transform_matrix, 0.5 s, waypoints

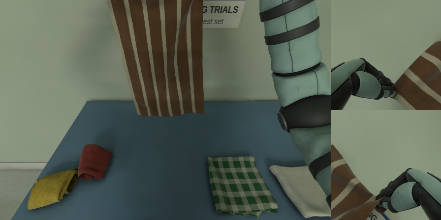R 688 -97 1321, 73 17 -66, 64 16 75, 0, tips 11 35 104, 18 39 104, 3 40 104. L 687 159 1323, 73 -16 -66, -65 15 -75, 0, tips 13 -34 106, 18 -44 106, 4 -40 105. Base. Head 0 30. Camera 184 1 1322, 76 0 -65, 0 -100 0
right matrix: -0.234 0.645 0.728 0.688 0.972 0.161 0.169 -0.097 -0.008 0.747 -0.665 1.321; gripper: 0.000; thumb: 0.011 0.035 0.104; index: 0.018 0.039 0.104; middle: 0.003 0.040 0.104
left matrix: -0.214 -0.647 0.732 0.687 -0.977 0.145 -0.157 0.159 -0.005 -0.748 -0.663 1.323; gripper: 0.000; thumb: 0.013 -0.034 0.106; index: 0.018 -0.044 0.106; middle: 0.004 -0.040 0.105
base: 0.000 0.000 0.000
head: 0.000 0.522

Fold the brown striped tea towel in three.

right matrix: -0.442 0.596 0.670 0.694 0.897 0.299 0.326 -0.098 -0.006 0.745 -0.667 1.313; thumb: 0.017 0.066 0.086; index: 0.015 0.020 0.093; middle: 0.004 0.030 0.099
left matrix: -0.214 -0.647 0.732 0.694 -0.977 0.145 -0.157 0.159 -0.005 -0.749 -0.663 1.319; thumb: 0.018 -0.070 0.086; index: 0.015 -0.018 0.093; middle: 0.004 -0.029 0.098
